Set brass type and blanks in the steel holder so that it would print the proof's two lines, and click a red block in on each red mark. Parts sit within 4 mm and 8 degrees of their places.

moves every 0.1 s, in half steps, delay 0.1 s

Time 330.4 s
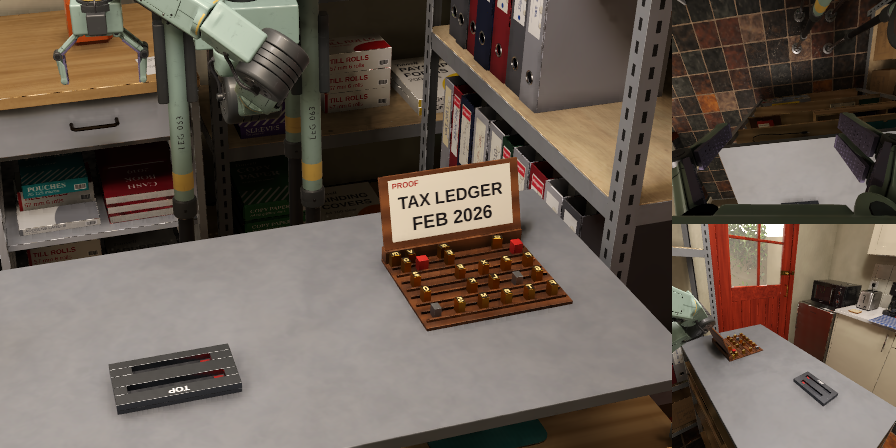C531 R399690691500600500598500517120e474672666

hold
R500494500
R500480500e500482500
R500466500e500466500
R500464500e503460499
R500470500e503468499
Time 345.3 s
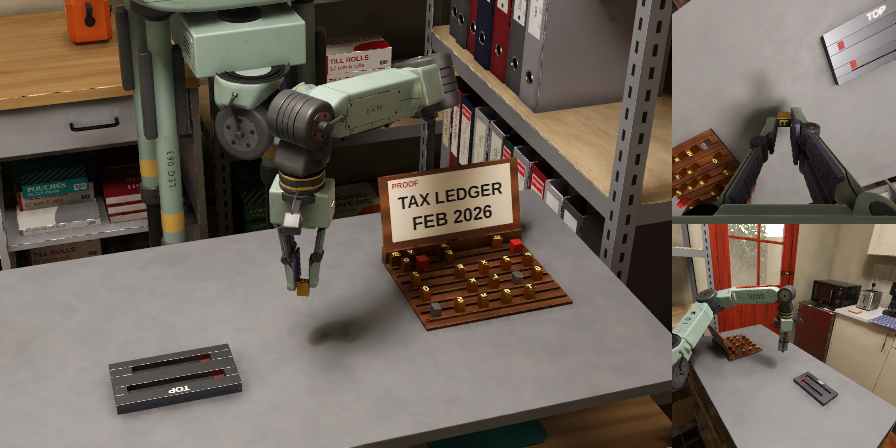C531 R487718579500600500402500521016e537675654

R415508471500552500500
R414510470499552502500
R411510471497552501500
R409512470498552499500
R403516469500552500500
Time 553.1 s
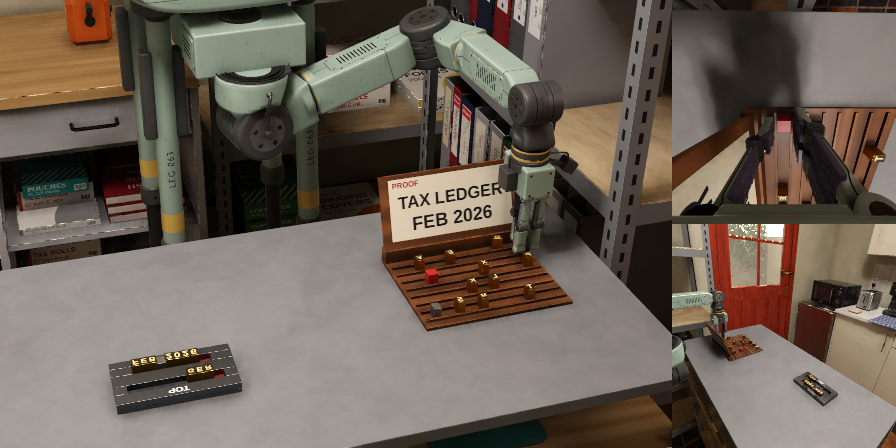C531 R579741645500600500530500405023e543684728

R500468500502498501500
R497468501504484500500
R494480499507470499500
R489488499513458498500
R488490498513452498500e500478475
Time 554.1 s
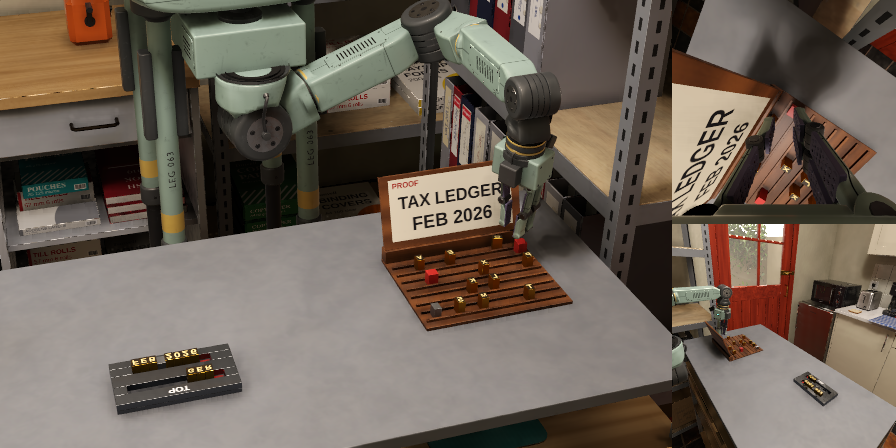C531 R575732644500599517579510440023e544677719

R488494498515450490500e503490474
R486494497513452489500e503490474
R485494498514452487500e506502476
R485496498514456487500e505500478
R486498497511462488500
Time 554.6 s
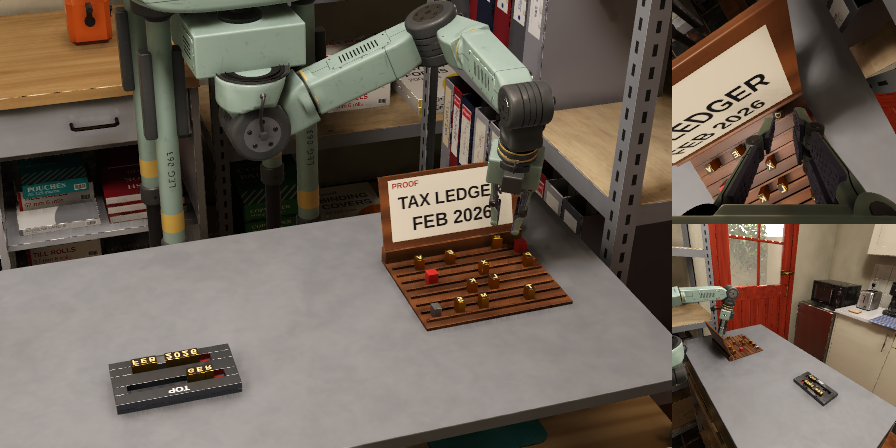C531 R571731644500596529598506482023e545677713

R489504499508472490500
R494512499506480494500
R498516499
R500518500
hold
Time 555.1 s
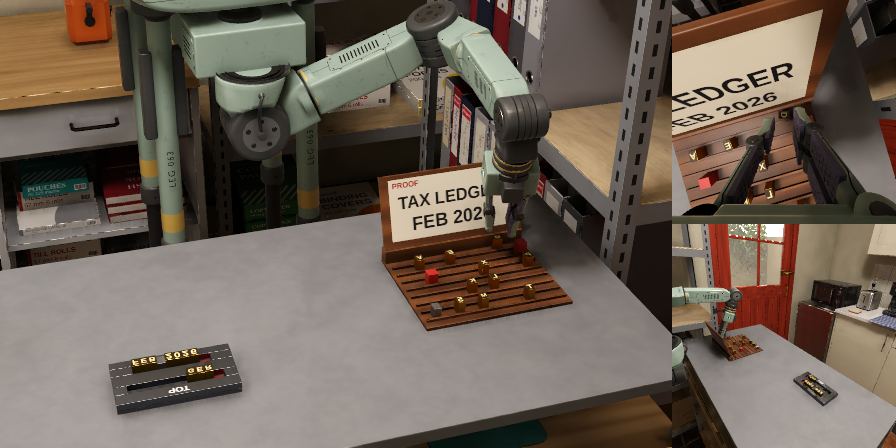C531 R570733643499594535600500502023e546675709

R500504500
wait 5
R500502500
R500506500
R501508498
R501510498
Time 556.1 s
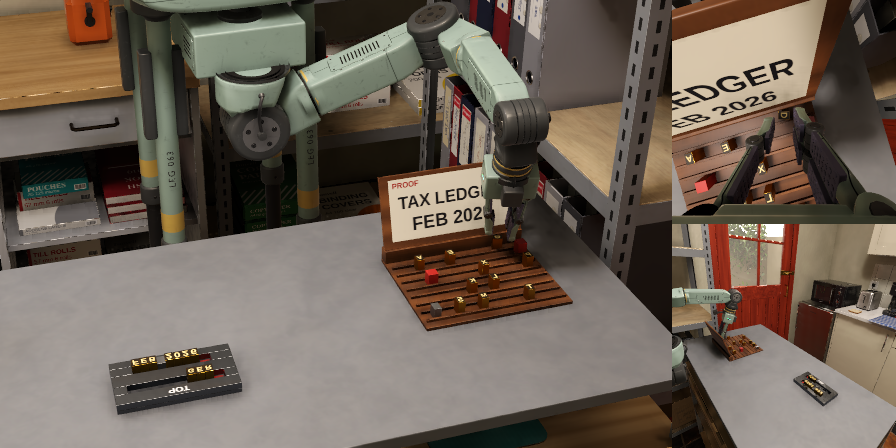C531 R570735643499594534600500501023e546676709

R498510499
R499510502
R500510500
R500510500
R500510500
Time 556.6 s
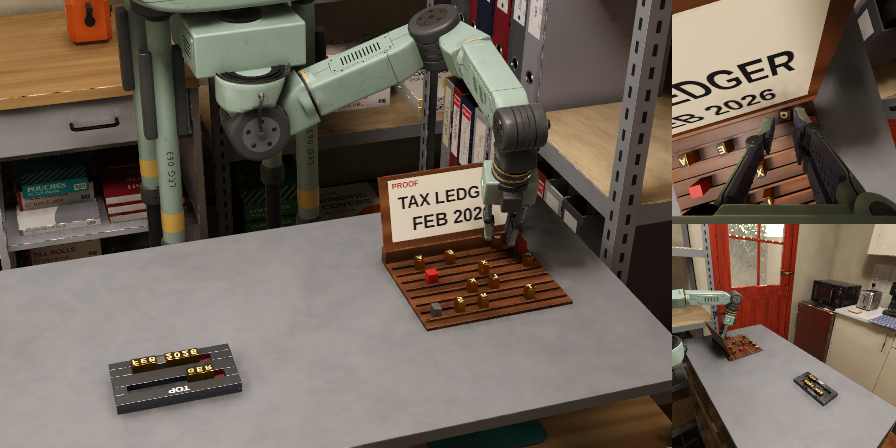C531 R570737643499594534600500501023e546677709

R500510500
R500510500
R500510500
R500508500
R500506500
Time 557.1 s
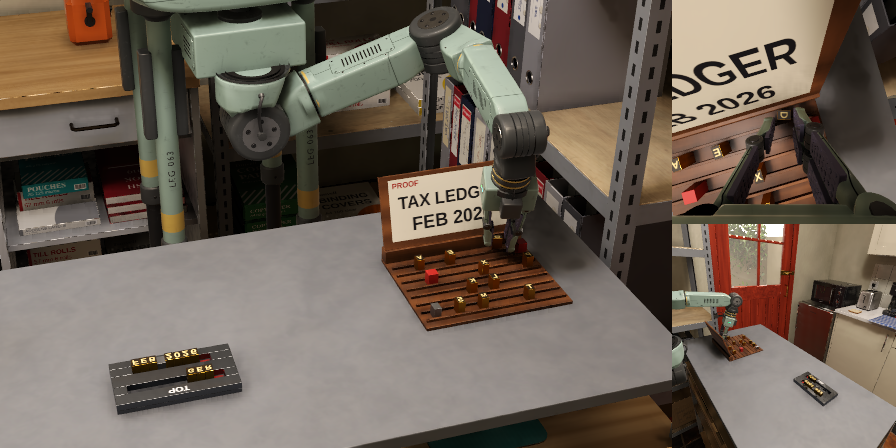C531 R569740643499594534600500501023e547678709

R500504500
hold
hold
R500500500500500500490
hold
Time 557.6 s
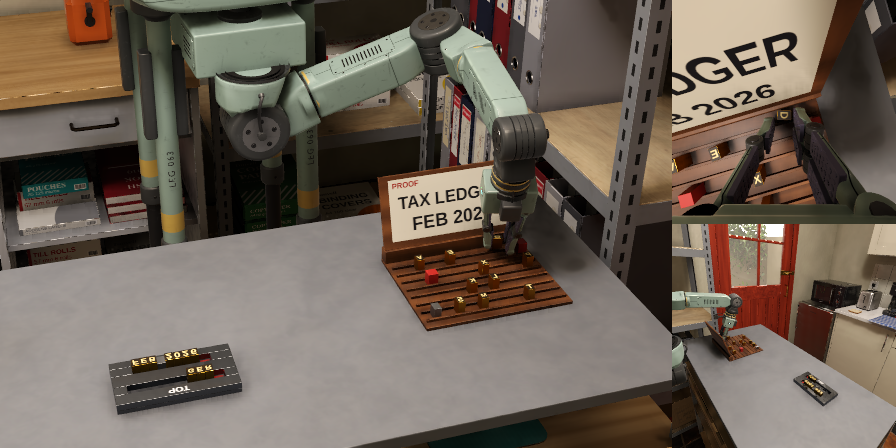C531 R569741643499594534600500501023e547679709

hold
hold
hold
hold
R500482500
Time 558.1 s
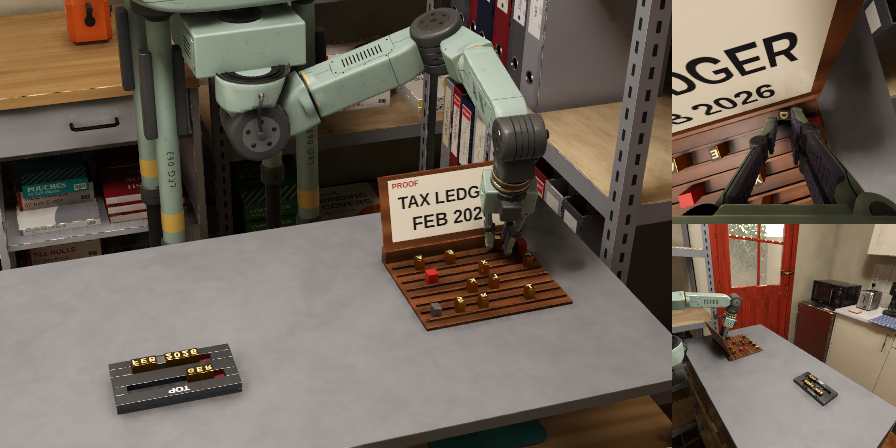C531 R569741643499594534600500501016e547679709

R500462500
R500442500e494486499
R500434500e496490500
R498448499500508500500e497494501
R497466498497518501500e499500506
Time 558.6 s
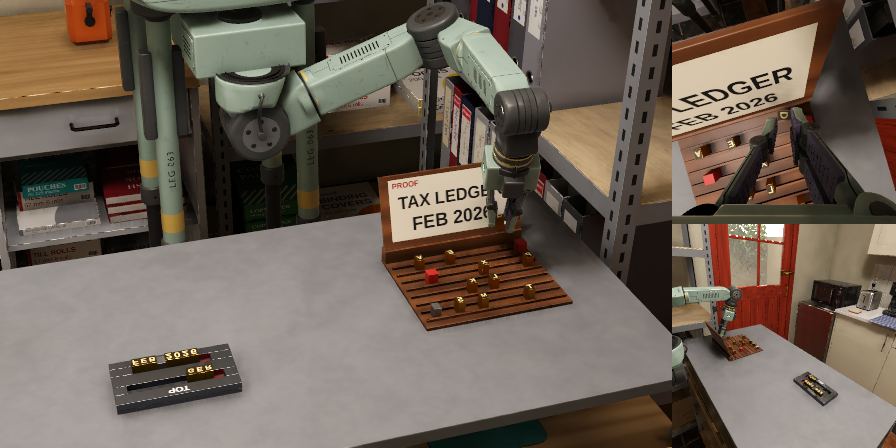C531 R570728643500594534600500501016e546676709

R493490496495534502500e497500514
R491502495494550503500
R491508495494558503500
R493510496495562502500
R493510496496564500500
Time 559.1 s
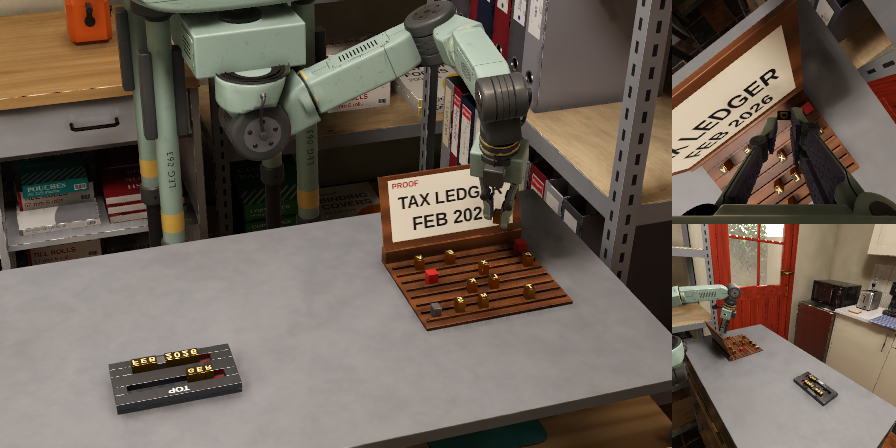C531 R568727642510596527592501462016e545677713

R493510496498566499500
R494510494499564497500
R496510495502562497500
R495510497503556495500
R497510498504550493500
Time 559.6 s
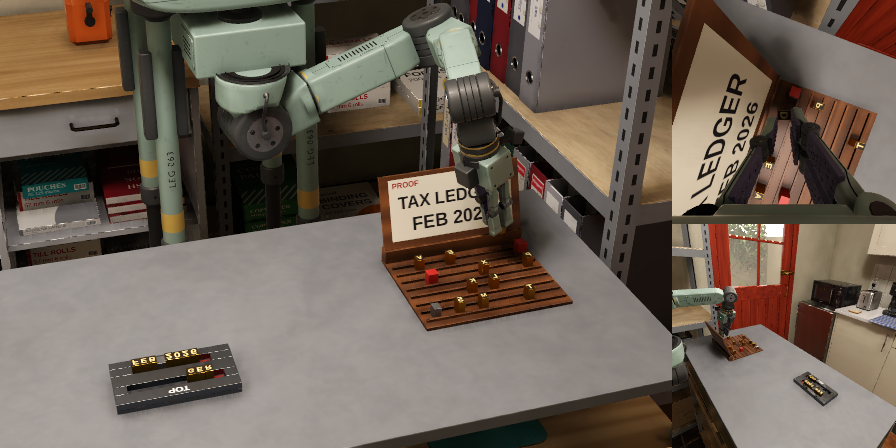C531 R566730641525595516555499417016e545680720

R497510498503540495500
R498508499504528497500
R500510500503516499500
R500512500501506498500
R500510500
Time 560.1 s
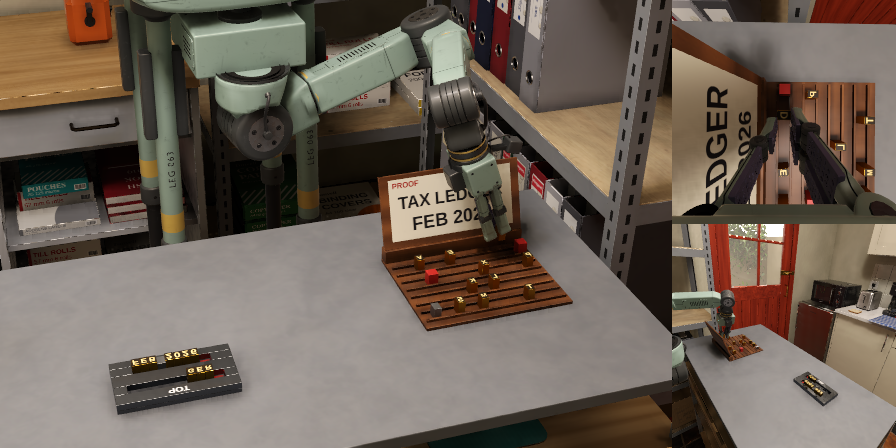C531 R566732641532594511531500405016e544682724

hold
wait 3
R500502500
R500506500
R500510500
R500510500
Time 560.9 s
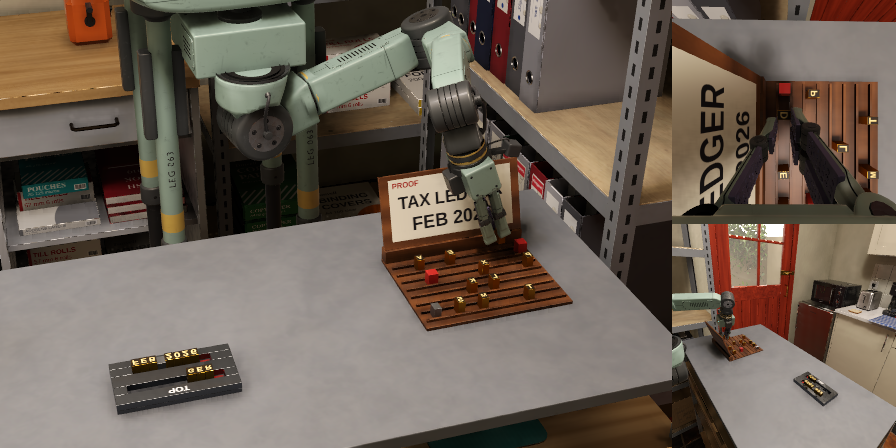C531 R566734641533594510531500405016e544683724

R500510500
R500512500
R500512500
R500510500
R500510500
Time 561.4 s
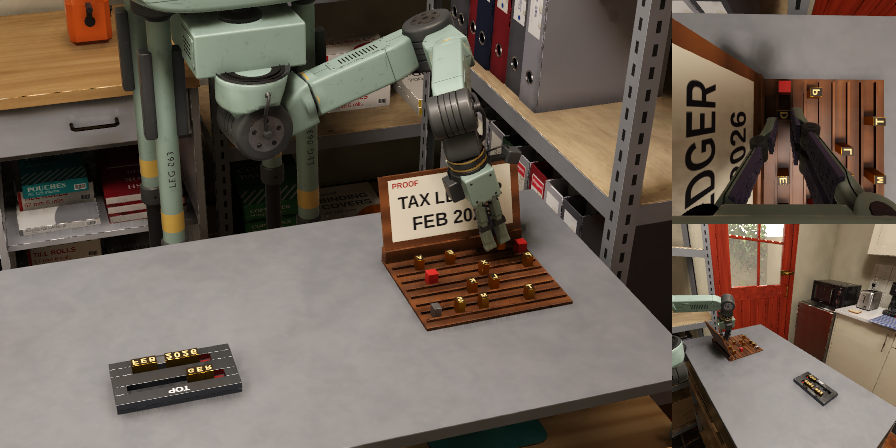C531 R566737641533594510530500405016e545684724

R500512500
R500512500
R500510500
R500508500e503512502
R500506500
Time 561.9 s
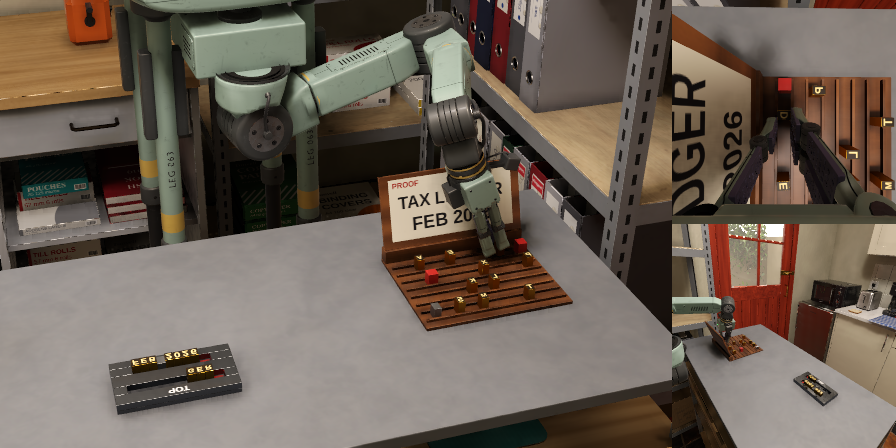C531 R566740641533594511530500405016e545686725

R500504500
hold
hold
R500500500500500500510
R500500500500500500507
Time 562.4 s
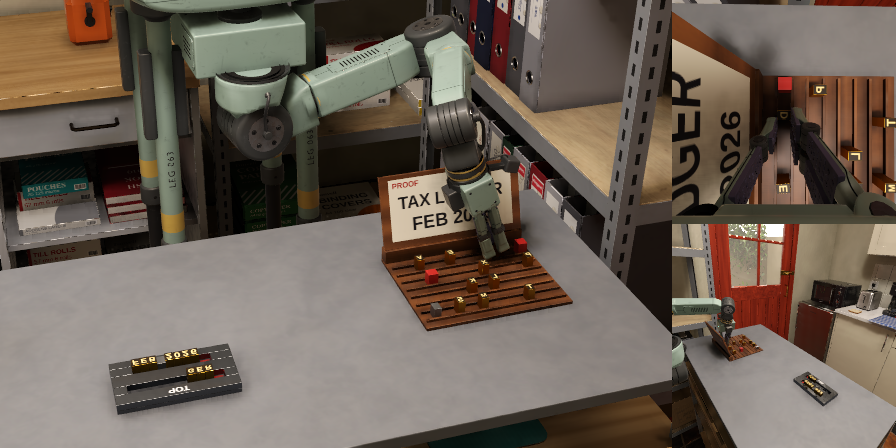C531 R566741641533594510530500405016e545687725

hold
hold
hold
hold
R500482500
R500466500
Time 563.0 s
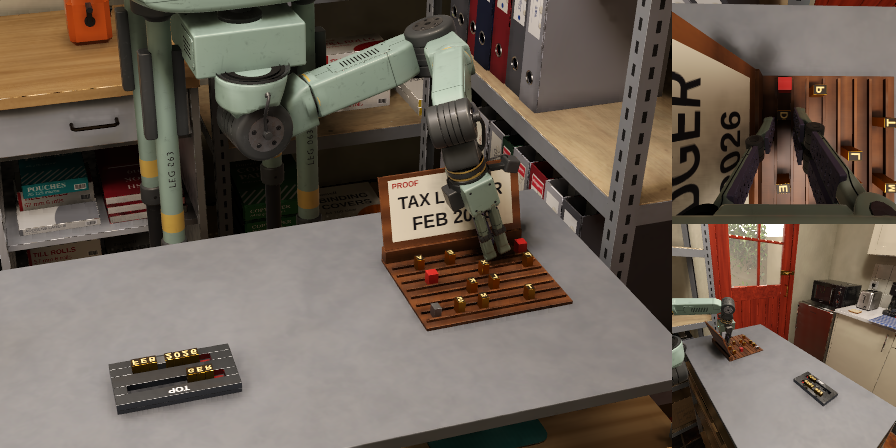C531 R566741641533594510530500405023e545687725

R503464502498500508500
R508474502496500516500
R514484503493500526500
R518488505491500529500e498508512
R517492507490500531500e493494512
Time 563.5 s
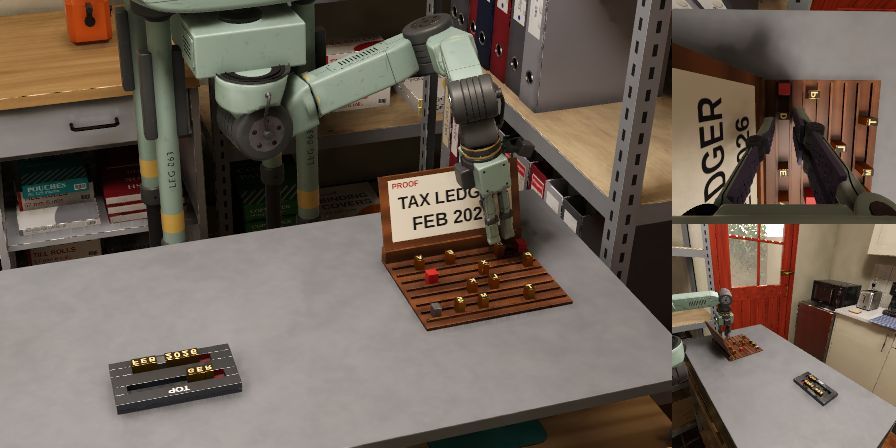C531 R568733641519598506530500405023e545686726

R515496506492500527500e497502510
R514502503493500521500e503514502
R511510501495500513500
R503516502
R502516501
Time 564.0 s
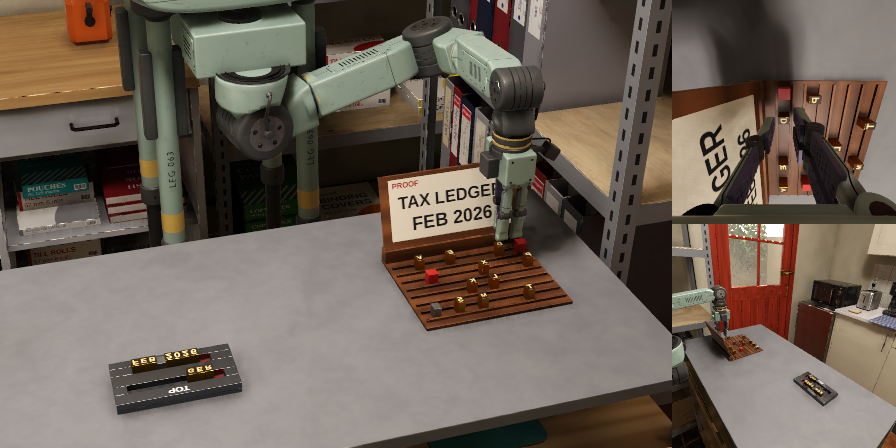C531 R571734642500600500530500405023e545688727

R500510500500500500500
hold
hold
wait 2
R500502500
R500508500
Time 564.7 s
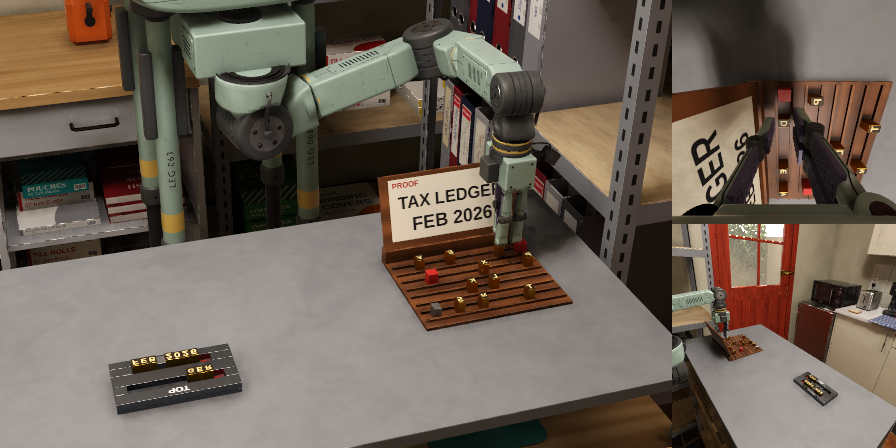C531 R571735642500600500530500405023e545690728

R500510500
R500510500
R500510500
R500512500
R500512500
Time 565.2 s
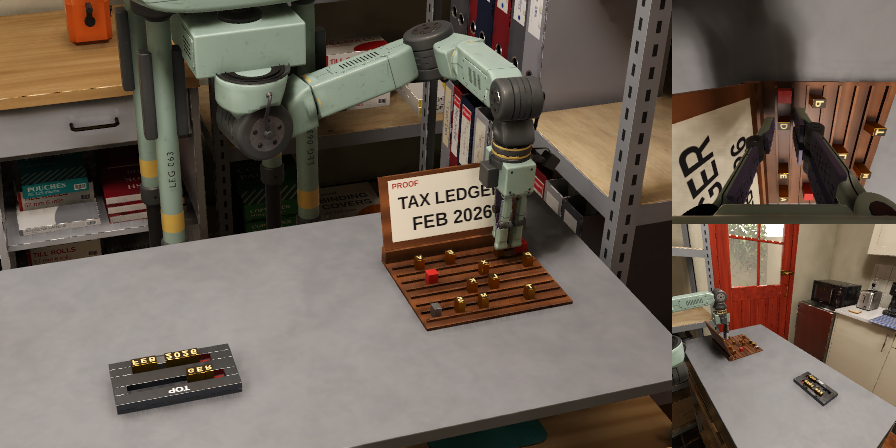C531 R571738642500600500530500405023e545691728

R500510500
R500508500
R500506500
R500504500
hold
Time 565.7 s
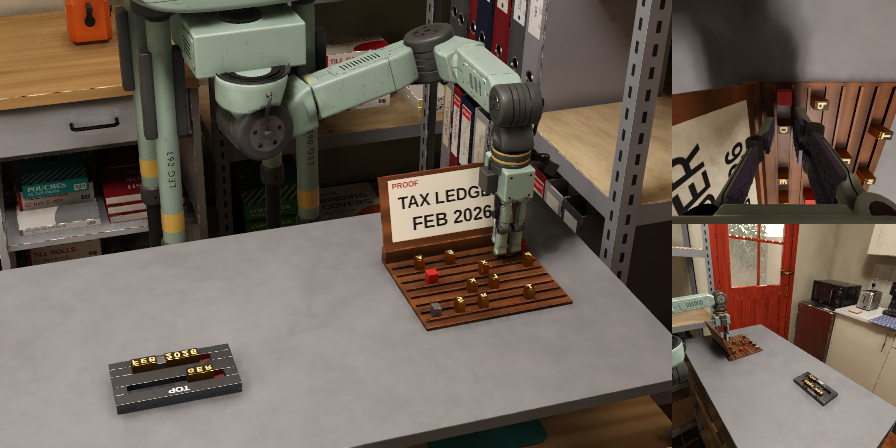C531 R571740642500600500530500405023e545692728

R500500500500500500489
hold
hold
hold
hold
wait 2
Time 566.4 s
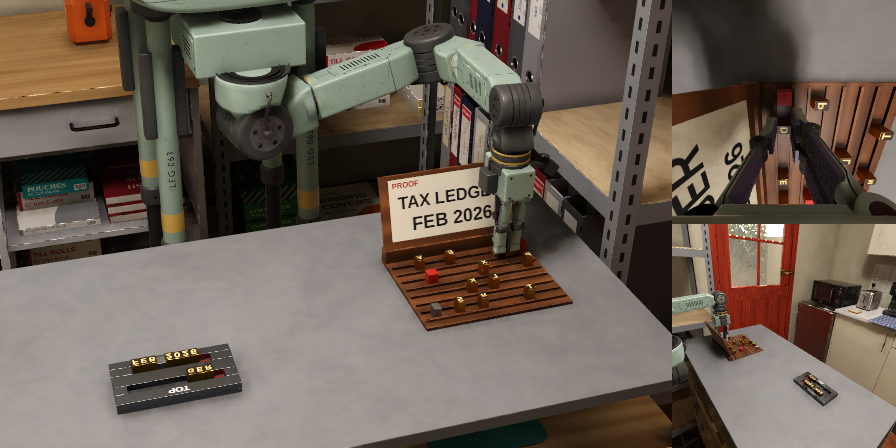C531 R571740642500600500530500405017e545692728

hold
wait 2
R500482500
R498460499500502500500
R493442496500508500500
R483432489500518500500
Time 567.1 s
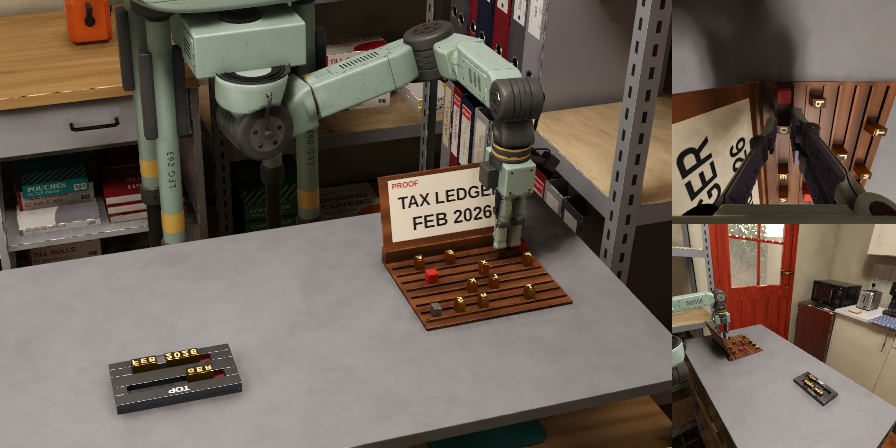C531 R571737642500600500530500405016e545690728

R461434471502530501500
R436442455502542501500
R419458444500550500500
R416470442500554500500
R410478436500560500500
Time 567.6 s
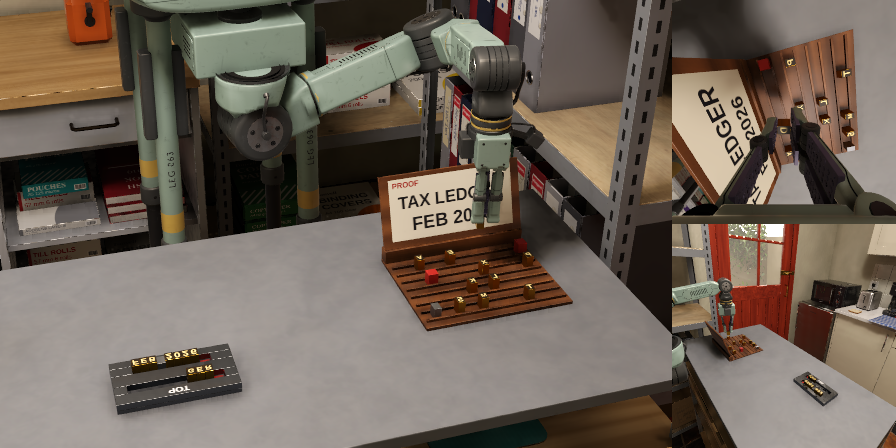C531 R559721634500600500500500400016e546682720

R411484437499560502500e515502435
R408488435499564502500
R410492436499566502500
R408494435500570500500
R410496439500568500500
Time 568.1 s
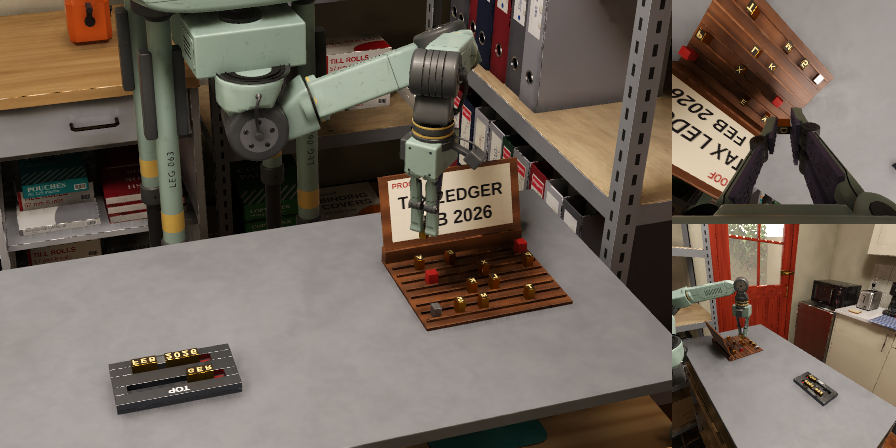C531 R537717618500600500450500413016e549681702

R410498439499570502500
R411500437499570502500e490494415
R410502436499572502500e480480416
R410504436500572500500
R411506437499570502500
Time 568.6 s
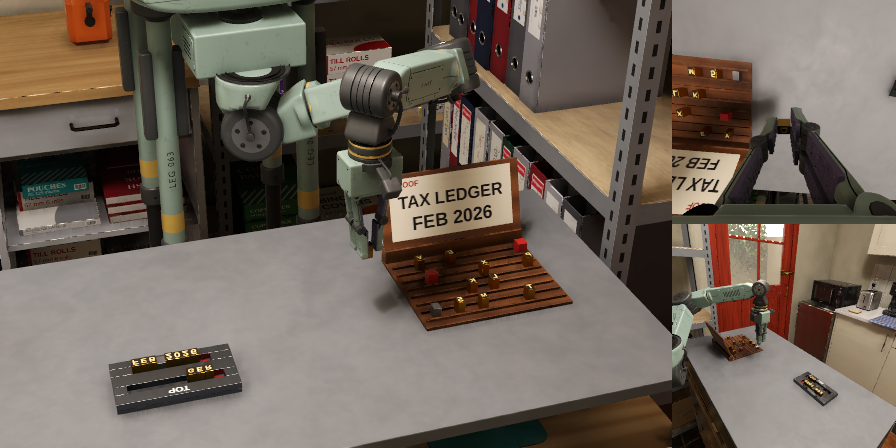C531 R510716600500600501405500467016e547679678

R411508437499570502500
R413508438497570501500
R410508439497568501500
R410512436500568500500
R411514437500566500500
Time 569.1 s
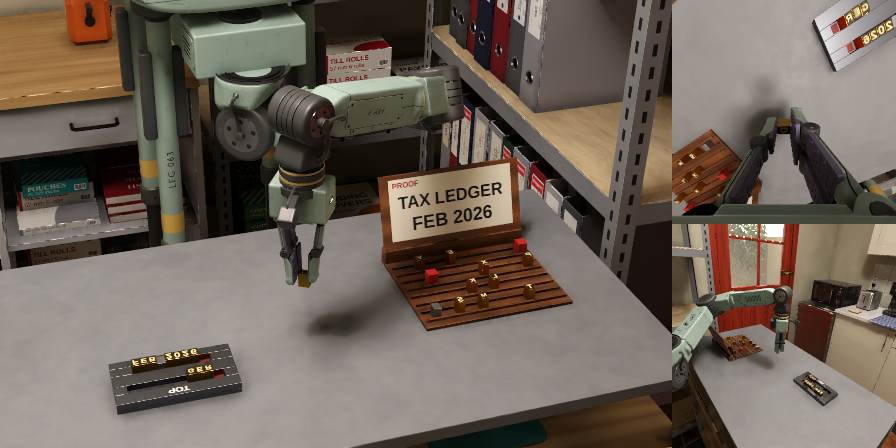C531 R489718584500600500403500526016e538681652

R411514437497564501500
R410516439497562501500
R409520438497560501500
R413524438500554500500
R422526443499548502500
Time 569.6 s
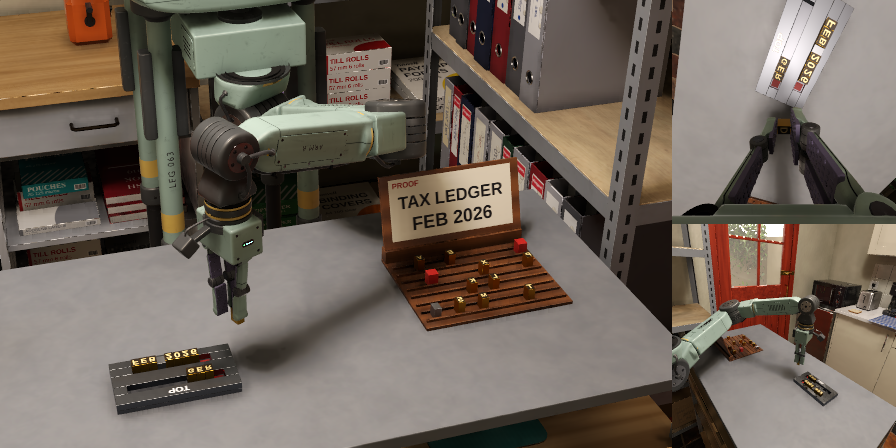C531 R465722568500600501435500576016e522685630

R433528451497540501500
R450528463497530501500
R466528474498520499500
R484524487499510502500
R496520495499504502500
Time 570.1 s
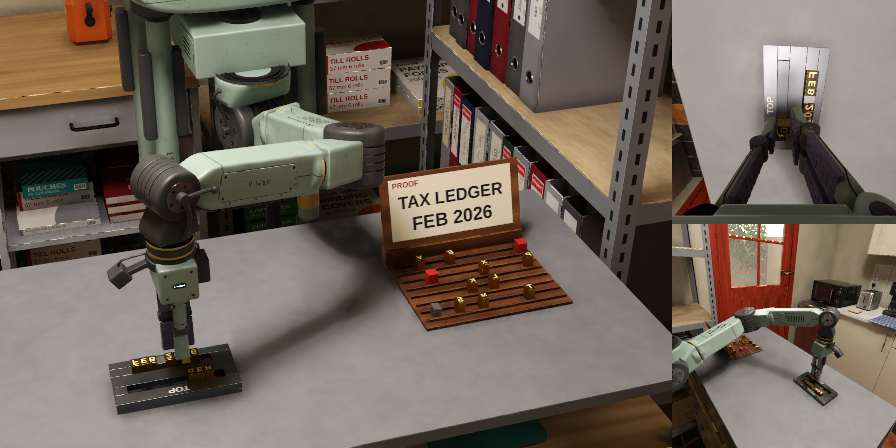C531 R446729555500600501468499595016e507689618

R500512500
R500504500
hold
hold
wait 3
R500502500498502499500
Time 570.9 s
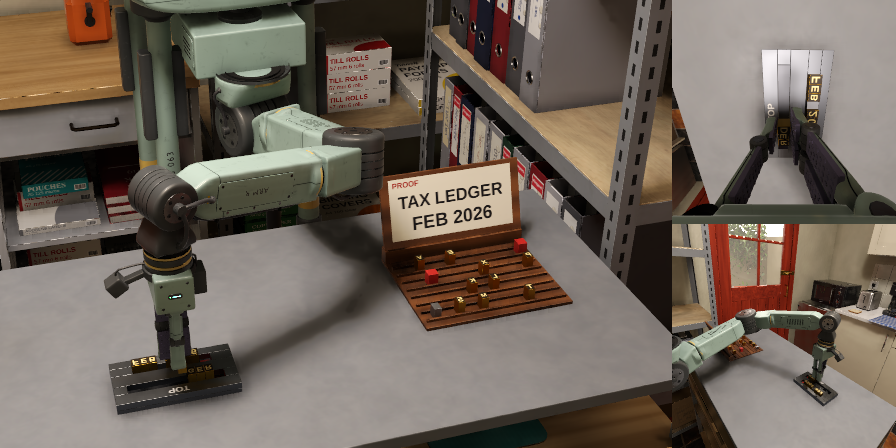C531 R445733554500600500471500596016e507691617

R499504502497502498500
R501508503495500497500
R501508503494500499500
R499510502494500499500
R499510502494500499500
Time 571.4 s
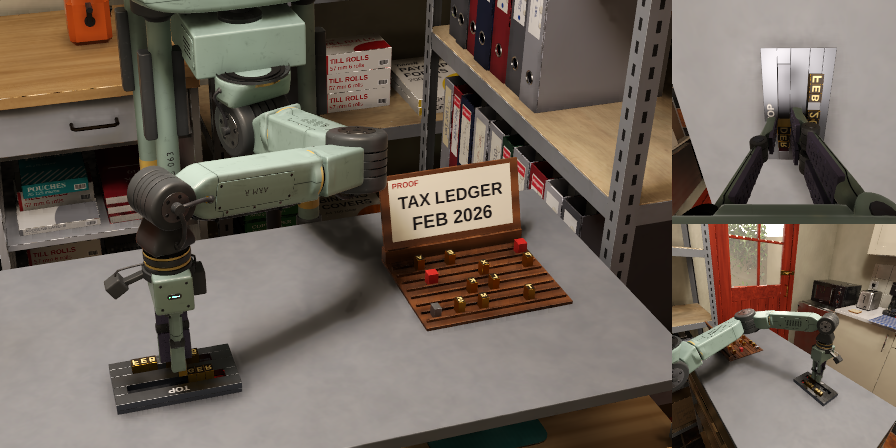C531 R445734554501600497471504596016e508691618

R500510500
R500510500498500499500
R500510500
R500510500
R500508500
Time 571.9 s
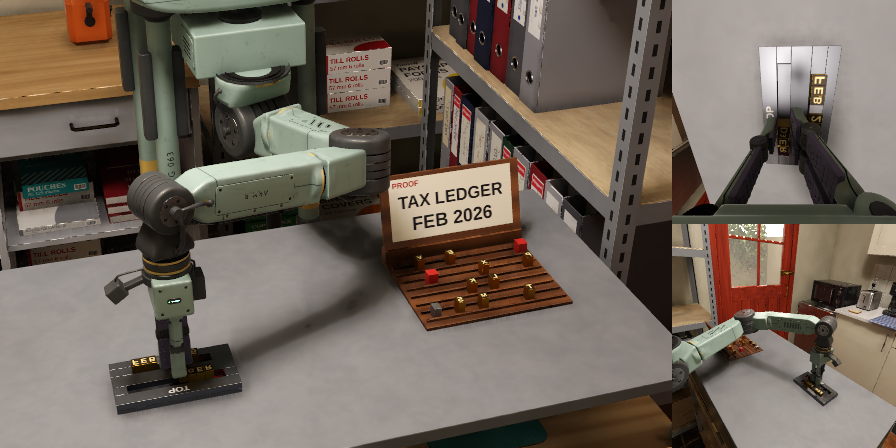C531 R445737554502600493471507596016e509692618

R500510500503500502500
R502510501
R502508501506500501500
R502504501
hold
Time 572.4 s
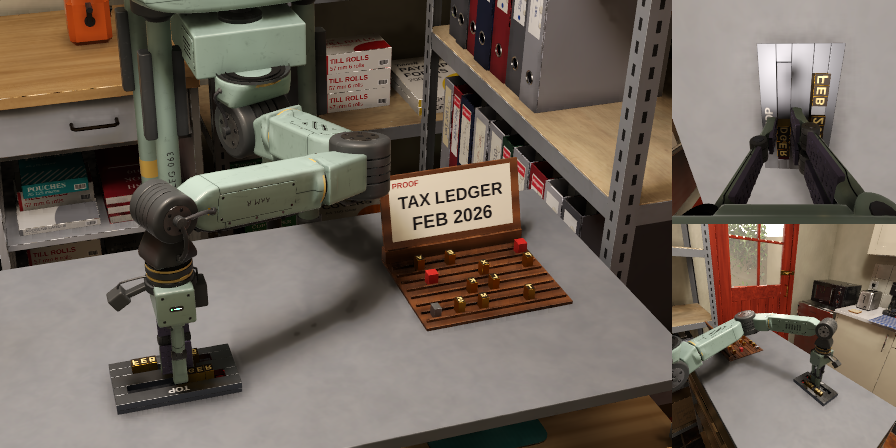C531 R445739554501600496471504596016e510693618

hold
hold
R499502502500500500510
R499502502500500500507
R500500500
hold
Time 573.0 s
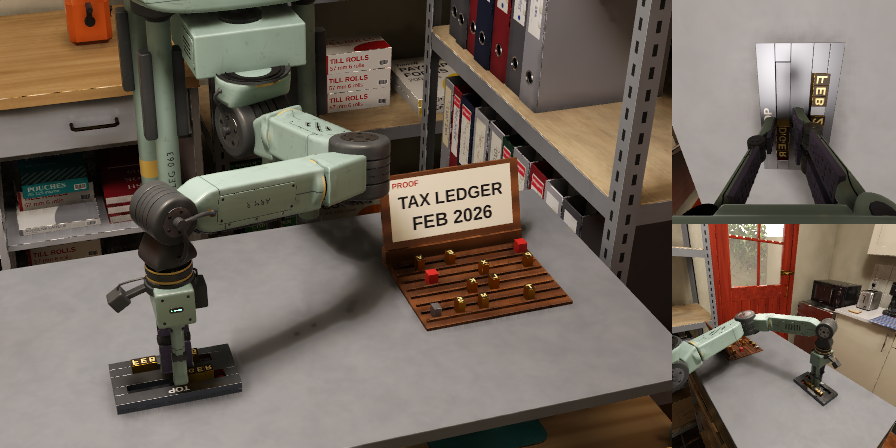C531 R445740554501600496471504596020e509693618

hold
R500500500
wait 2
R502482501500498500500
R504466505500494500500
R523458517500482500500
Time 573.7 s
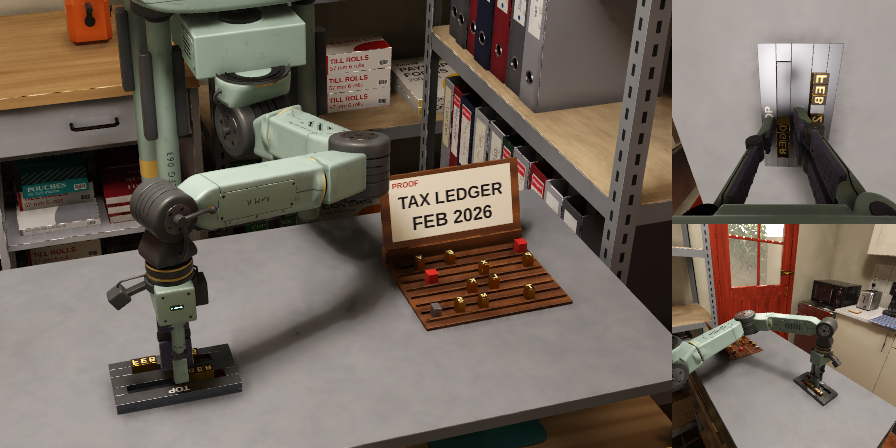C531 R446737554501600497470504595023e509693618

R543460533502468501500
R564466549501452503500e560488545
R579472560501442503500
R585478565501434503500
R585482565501430503500
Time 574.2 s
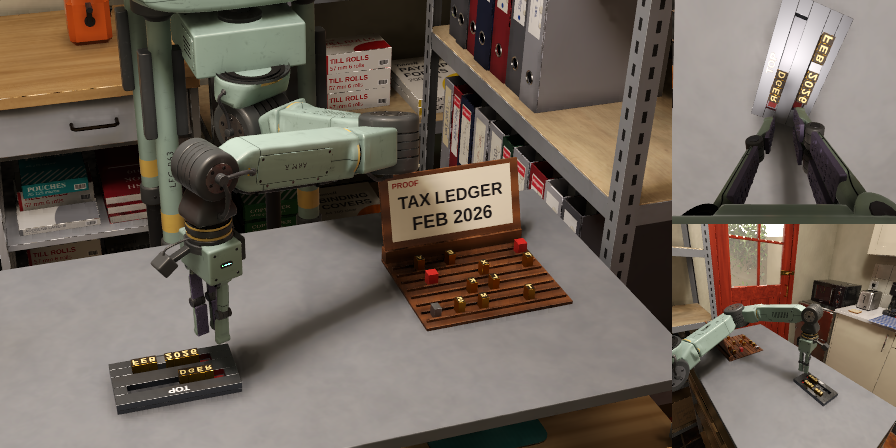C531 R461728566501600497436503577023e521688628

R580488563502430501500
R580490563502428501500
R577492559502428501500
R575492558503428502500
R574494557503428504500
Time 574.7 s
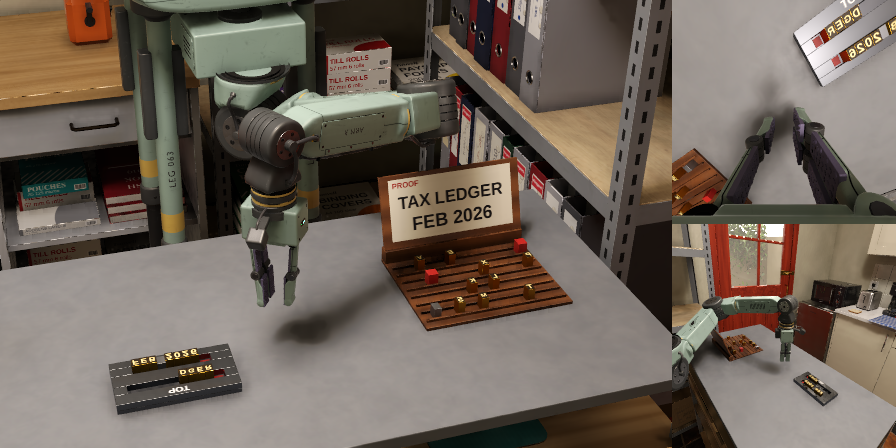C531 R481725582501600497402502522023e537684649

R571496553501430503500
R571496553502430501500
R570496555502430501500
R570498555502430501500
R571498553502430501500e513492580
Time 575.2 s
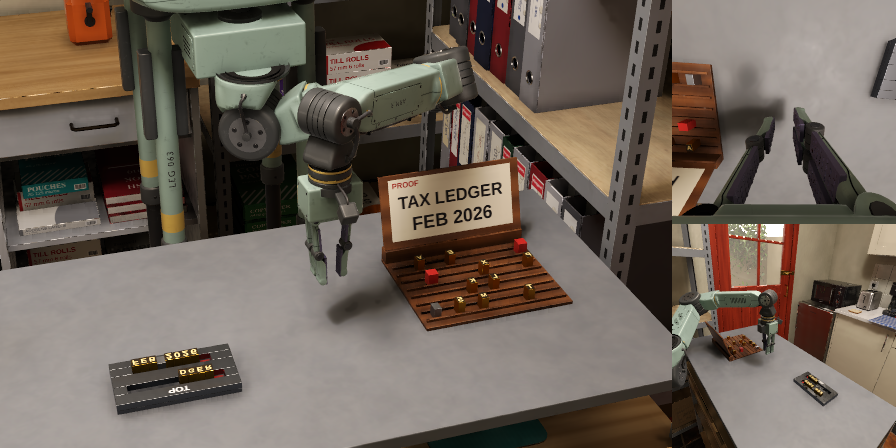C531 R500724597500600498409499458023e546680672

R570500555502430501500
R574502557502428501500
R572502556502430501500
R575502558502430501500
R577504559502432501500
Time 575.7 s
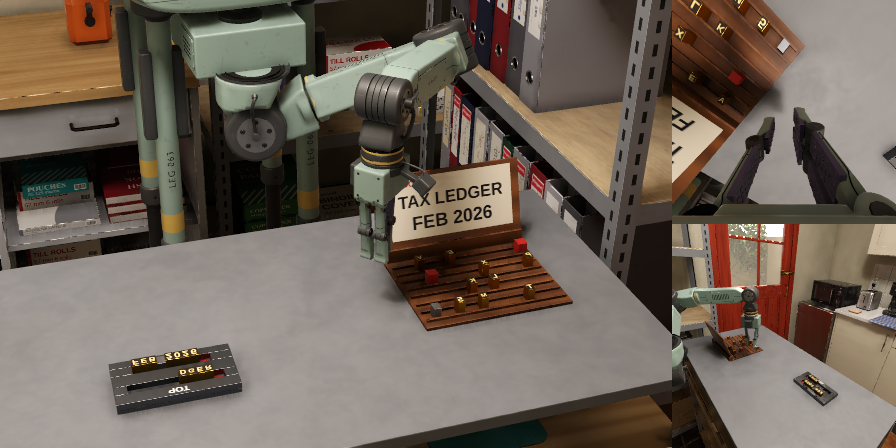C531 R520724612500600498454499411023e548678696

R580508563502432501500
R581510564503432499500
R583514564503434499500
R577518559503442499500e486508563
R568524551500452500500e488512551
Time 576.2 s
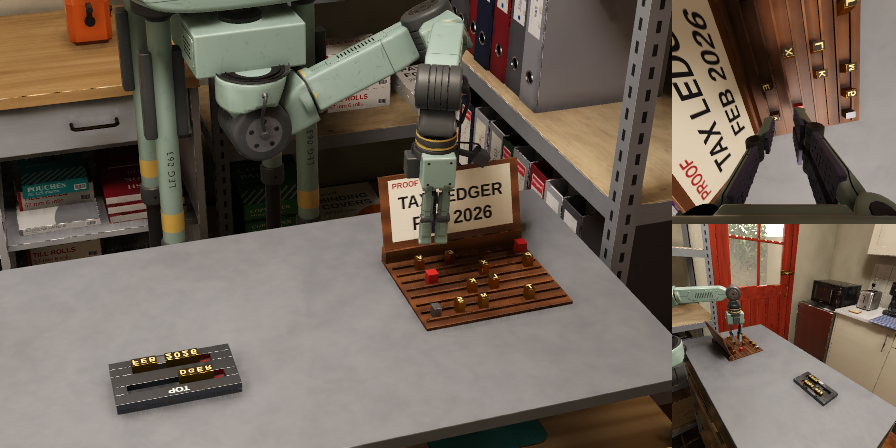C531 R539727627500600500509500400023e544676717

R545530534500468500500e492510535
R526532519501480498500e498512520
R510530508501490498500e501510507
R502522501
R500512500
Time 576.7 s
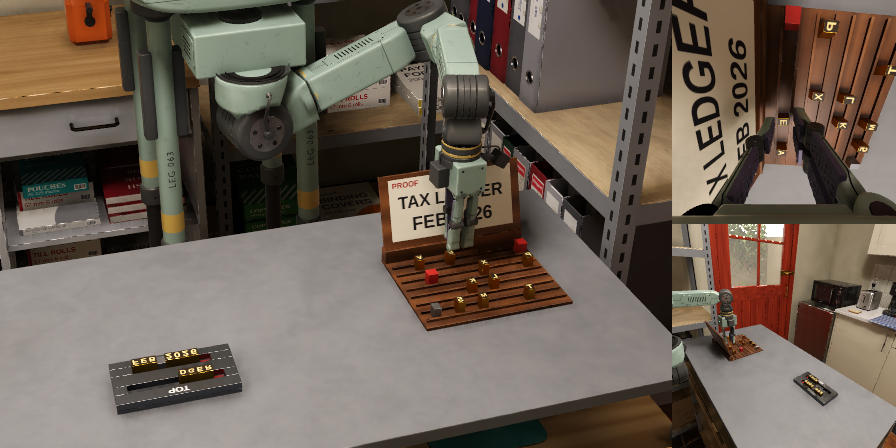C531 R550735636500600500537500407023e542680726

hold
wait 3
R500502500
R499506502
R499510502
R500510500500498500500
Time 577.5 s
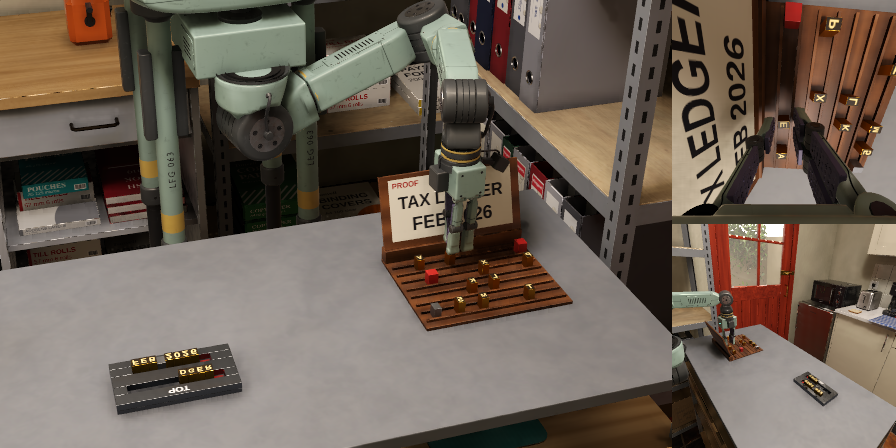C531 R550736636500600500536500407023e542680726

R500510500
R500510500500500500500
R500510500
R500510500
R500510500
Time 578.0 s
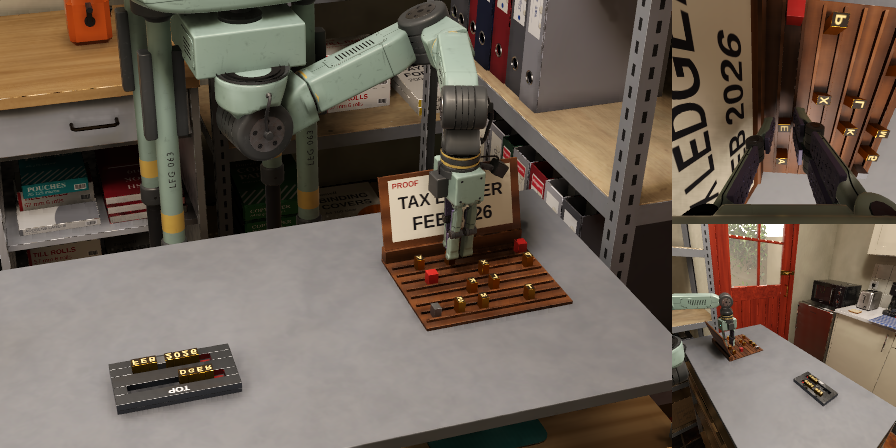C531 R550739636500600500537500407023e543681726

R500508500
hold
hold
R498500499500500500489
hold
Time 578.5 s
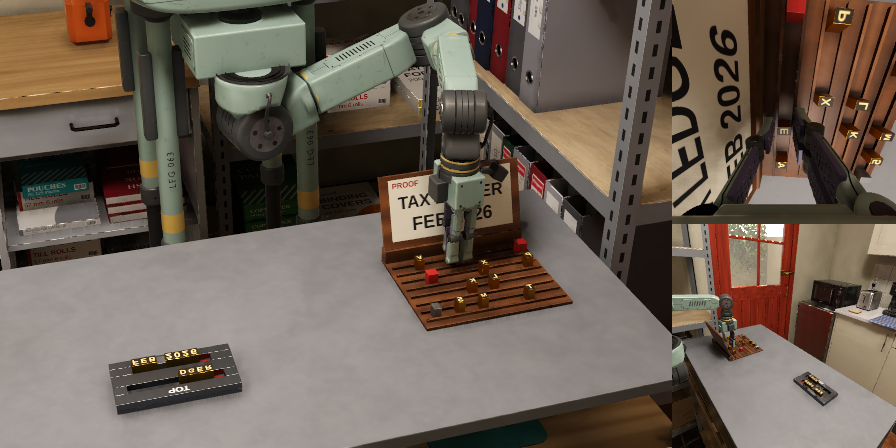C531 R550740636500600500537500407023e543682726

R500500500
hold
hold
hold
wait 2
R500482500
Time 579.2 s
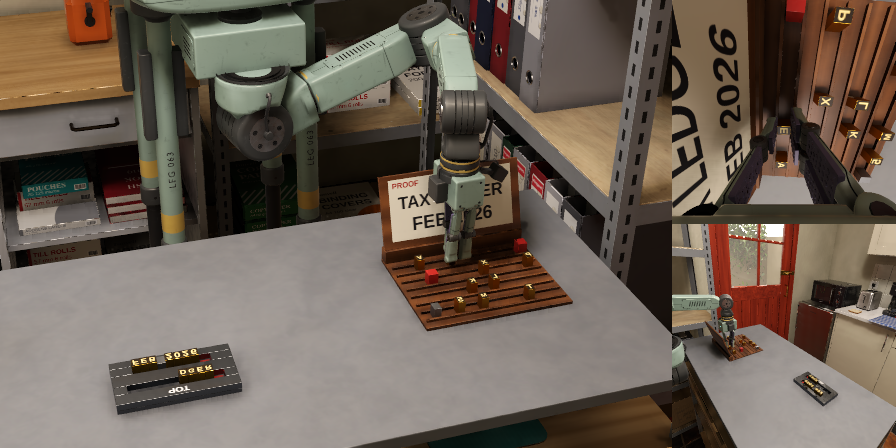C531 R550740636500600500537500407016e543682726

R498464499
R493450496500506500500
R483450489500514500500
R464456471500528500500
R443464455500542500500
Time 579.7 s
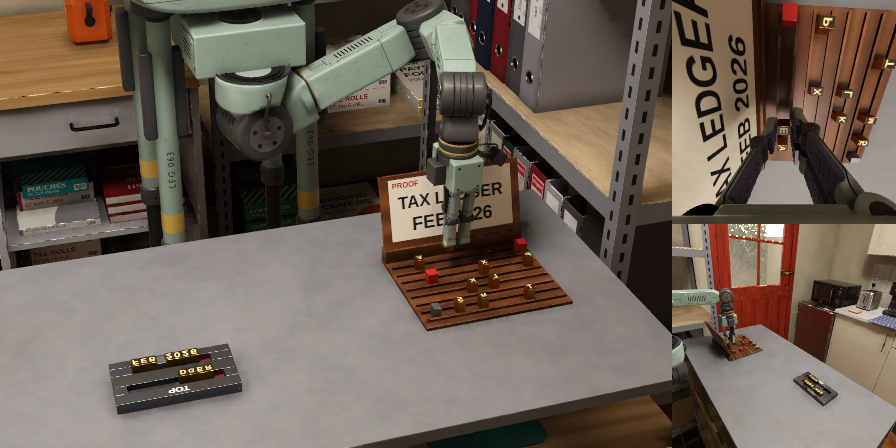C531 R549733635500600500534500406016e542678725

R426474443500554500500
R418480438500560500500
R420486437500564500500
R419488436500568500500e518508414
R420490437499568502500
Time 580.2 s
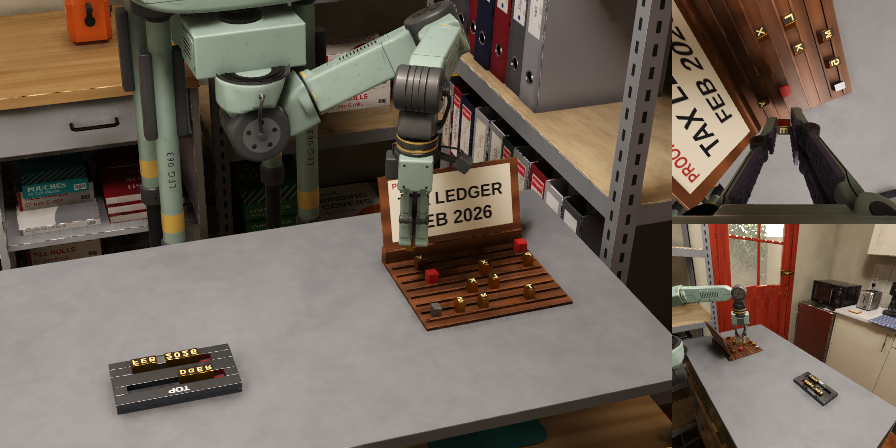C531 R530724620501600500484500401016e546675708

R421492440499568502500
R428494444500568500500
R428496444500570500500
R430496445499568502500
R431498448499566502500
